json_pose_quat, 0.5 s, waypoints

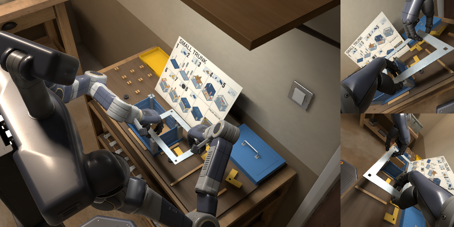R 474 -117 174, 1 1 -100, 0 100 1, 19, tips 16 29 124, 24 63 126, 7 63 125, -10 43 56, -22 42 51. L 380 38 174, 1 1 -100, -100 0 -1, 19, tips 15 -31 124, 24 -65 125, 6 -65 125, -10 -43 56, -22 -42 51. Base. Camera -33 -646 1222, 38 53 -76, 81 -59 0
{"right": {"position": [0.474, -0.117, 0.174], "rotation": [0.006, 0.001, 1.000, 0.003], "gripper": 0.019, "thumb": [0.016, 0.029, 0.124], "index": [0.024, 0.063, 0.126], "middle": [0.007, 0.063, 0.125], "ring": [-0.010, 0.043, 0.056], "little": [-0.022, 0.042, 0.051]}, "left": {"position": [0.380, 0.038, 0.174], "rotation": [0.007, -0.705, 0.709, -0.002], "gripper": 0.019, "thumb": [0.015, -0.031, 0.124], "index": [0.024, -0.065, 0.125], "middle": [0.006, -0.065, 0.125], "ring": [-0.010, -0.043, 0.056], "little": [-0.022, -0.042, 0.051]}, "base": [0.000, 0.000, 0.000]}

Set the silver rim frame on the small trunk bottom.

{"right": {"position": [0.481, 0.010, 0.159], "rotation": [0.013, 0.000, 1.000, 0.009], "gripper": 0.004, "thumb": [0.016, 0.041, 0.121], "index": [0.023, 0.055, 0.123], "middle": [0.006, 0.057, 0.123], "ring": [-0.010, 0.044, 0.056], "little": [-0.021, 0.042, 0.051]}, "left": {"position": [0.387, 0.164, 0.159], "rotation": [0.013, -0.708, 0.706, -0.001], "gripper": 0.005, "thumb": [0.016, -0.044, 0.121], "index": [0.023, -0.058, 0.123], "middle": [0.006, -0.058, 0.122]}}
